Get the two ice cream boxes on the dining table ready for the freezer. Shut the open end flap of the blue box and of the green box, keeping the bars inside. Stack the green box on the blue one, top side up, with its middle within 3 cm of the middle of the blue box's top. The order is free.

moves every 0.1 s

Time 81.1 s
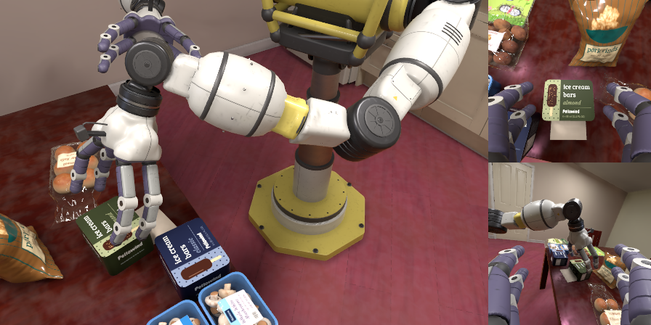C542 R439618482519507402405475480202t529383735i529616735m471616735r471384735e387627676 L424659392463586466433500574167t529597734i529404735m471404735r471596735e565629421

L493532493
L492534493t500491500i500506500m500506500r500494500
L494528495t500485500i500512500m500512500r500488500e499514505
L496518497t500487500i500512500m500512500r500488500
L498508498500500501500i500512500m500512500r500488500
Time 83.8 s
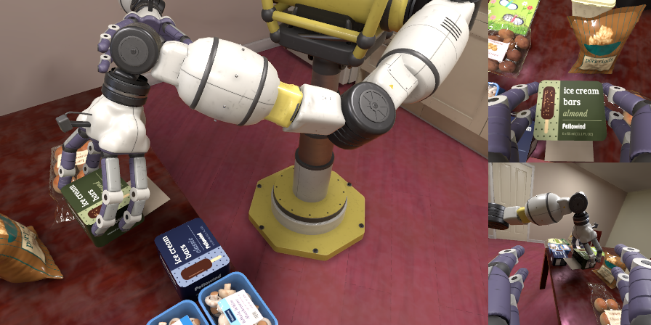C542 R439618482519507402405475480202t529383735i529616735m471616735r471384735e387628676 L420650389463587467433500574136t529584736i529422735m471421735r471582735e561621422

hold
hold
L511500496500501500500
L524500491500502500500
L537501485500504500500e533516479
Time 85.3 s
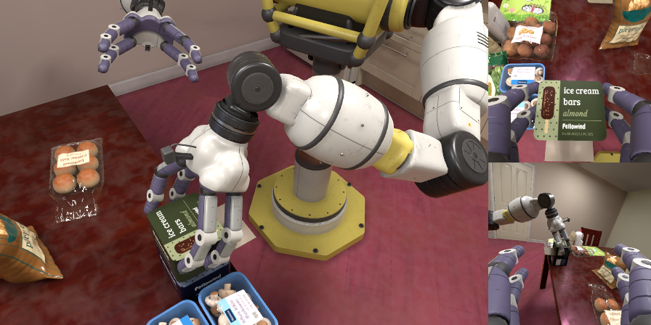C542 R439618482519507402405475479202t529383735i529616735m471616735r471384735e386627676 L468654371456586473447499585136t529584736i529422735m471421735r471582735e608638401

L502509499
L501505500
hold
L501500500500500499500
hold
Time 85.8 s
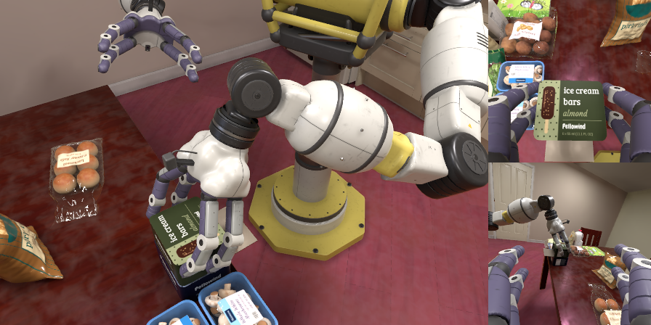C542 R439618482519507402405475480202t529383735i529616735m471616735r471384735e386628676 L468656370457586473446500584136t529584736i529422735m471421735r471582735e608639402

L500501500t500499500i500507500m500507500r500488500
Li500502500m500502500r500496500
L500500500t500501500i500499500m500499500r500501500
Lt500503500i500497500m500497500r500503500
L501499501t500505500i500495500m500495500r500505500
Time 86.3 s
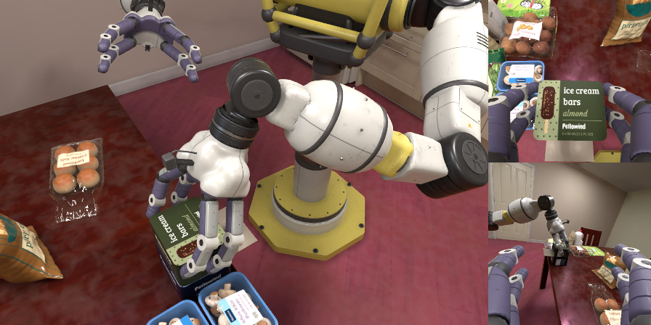C542 R439618482519507402405475480202t529383735i529616735m471616735r471384735e387627676 L468656370458587473446500584141t529586736i529419735m471419735r471585735e608639402

L503500501t500516499i500480500m500480500r500517500
L505500503t500513499m500482500
L513500509498500504500t500508499i500487499m500487499r500509499
L522500515495500508500m500497499
L533501521492501512500r500499500
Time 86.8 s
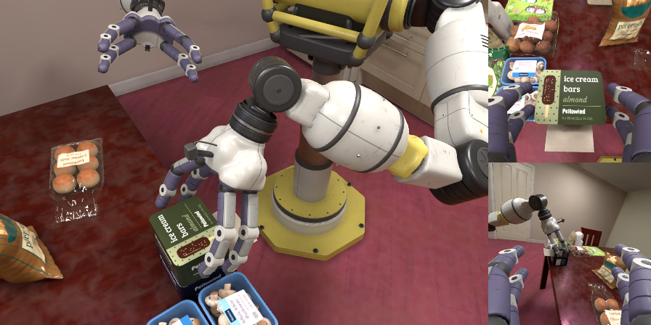C542 R439618482520507402405475479202t529383735i529616735m471616735r471384735e387627676 L476656375451581468446501584171t529598735i529401734m471401734r471598734e617643401

L539502526492501514500e566536505
L542505530493501513500e566534509
L542507531494501510500e561527511
L535511535496501508500
L526513537497501506500
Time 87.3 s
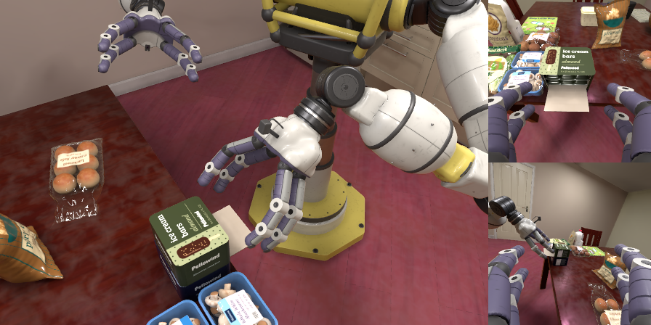C542 R439618482520507402406475479202t529383735i529616735m471616735r471384735e386627676 L496658392435564459446500584172t529599734i529401734m471401734r471599735e650660405

L512512531498501503500
L502510524500501501500
L498506513501500500500
L499501504
hold
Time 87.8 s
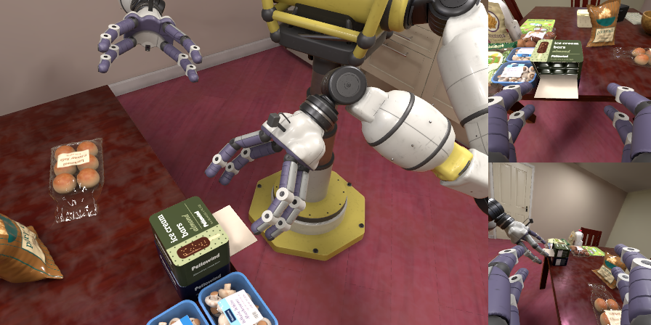C542 R439618482519507402405475480202t529383735i529616735m471616735r471384735e387627676 L498661401433561457446500584172t529599734i529401734m471401734r471599735e655665409

hold
L487509504
L475515508
L472510507
L477497504
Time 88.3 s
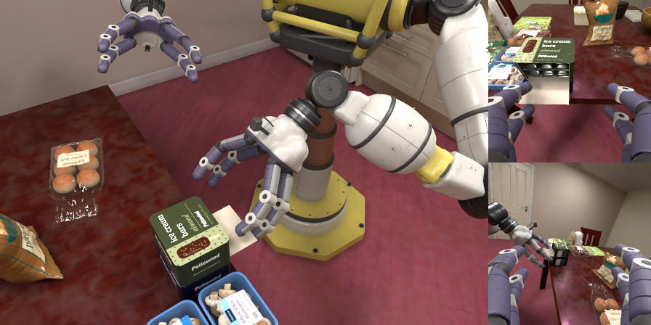C542 R439618482519507402405475480202t529383735i529616735m471616735r471384735e387628676 L488665403434562458446500584172t529599734i529401734m471401734r471599735e646667409

L484483505
L488472506
L489467502e475487493
L487469495e476486493
L484479490e480488495
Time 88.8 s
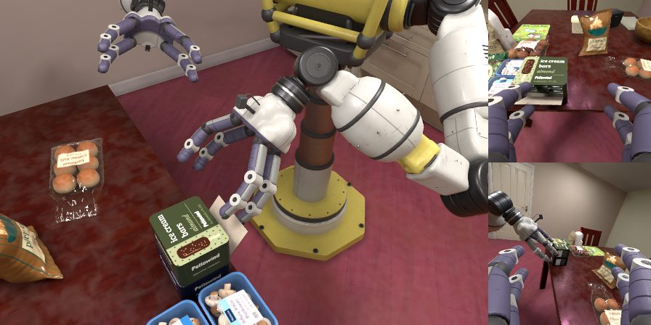C542 R439618482519507402405475480202t529383735i529616735m471616735r471384735e387628676 L481651403434562458446500584172t529599734i529401734m471401734r471599735e633662406

L482487489
L484494490
L488499492
L491500494
L494500496
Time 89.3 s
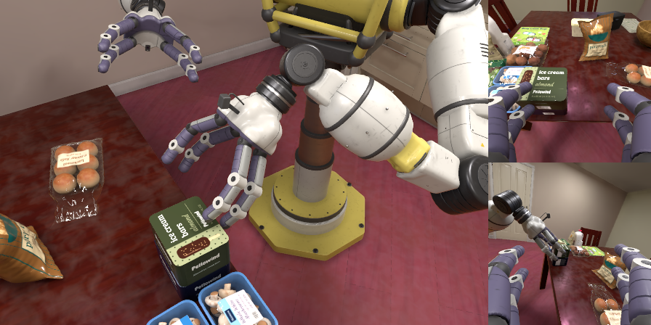C542 R439618482519507402405475480202t529383735i529616735m471616735r471384735e387628676 L474648398434562458446500584172t529599734i529401734m471401734r471599735e626658406

L497500498
hold
hold
hold
L509497506
L519492512t500506500i500494500m500494500r500506500
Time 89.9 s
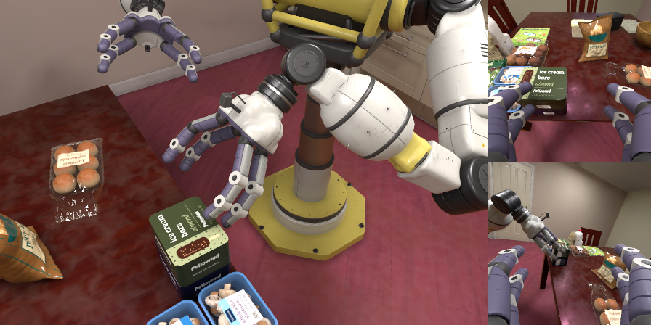C542 R438618482519507402405475480202t529383735i529616735m471616735r471384735e387627676 L476648400433562458446500584172t529599734i529401734m471401734r471599735e626658406

L525481516t500517500i500484501m500484501r500517500
L526472516r500517500e505489494
L525463516i500489500m500489500e499483492
L522461514t500503500e494479491
L516468510t500502500e492480492
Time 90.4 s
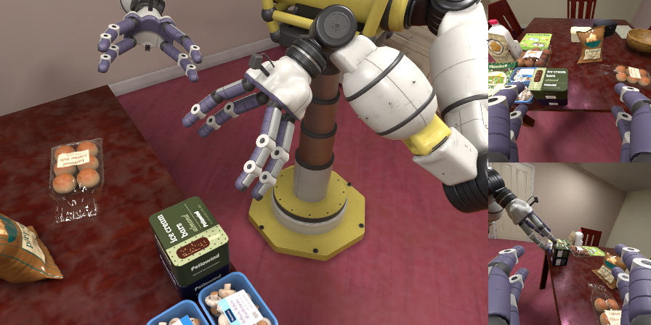C542 R439618482519507402405475480202t529383735i529616735m471616735r471384735e387627676 L489630408432560458447500585202t529616734i529383735m471384735r471617735e630652402

L511477507t500501500e493484494
L505489504e495492497
Le496497499
hold
L499500500
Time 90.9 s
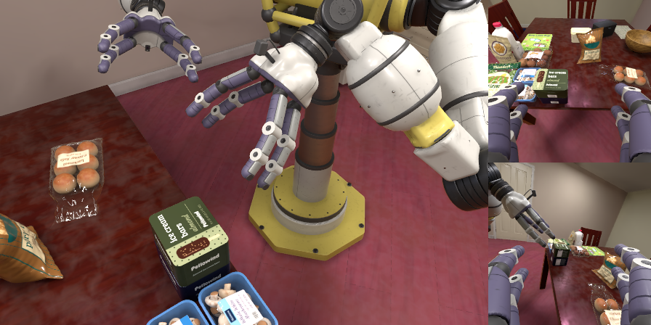C542 R439618482519507402405475480202t529383735i529616735m471616735r471384735e387628676 L491626409433562458446500584202t529617734i529383735m471383735r471617735e628648401

hold
hold
hold
hold
hold
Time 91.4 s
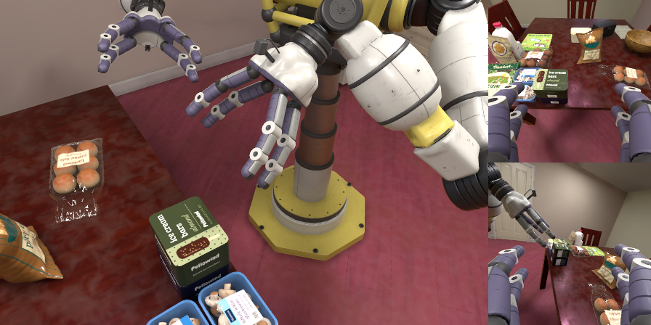C542 R439618482519507402405475480202t529383735i529616735m471616735r471384735e387628676 L491626409433562458446500584202t529617734i529383735m471383735r471617735e628648401

hold
hold
hold
hold
hold
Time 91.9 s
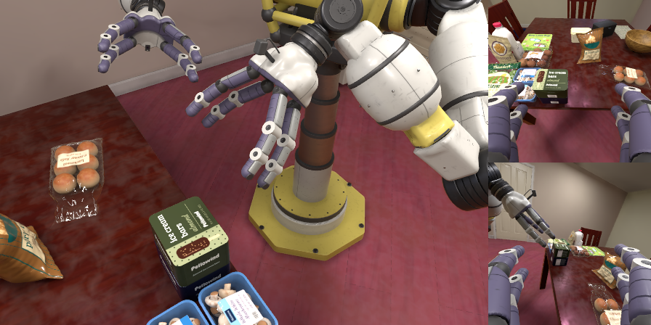C542 R439618482519507402405475480202t529383735i529616735m471616735r471384735e387628676 L491626409433562458446500584202t529617734i529383735m471383735r471617735e628648401

done
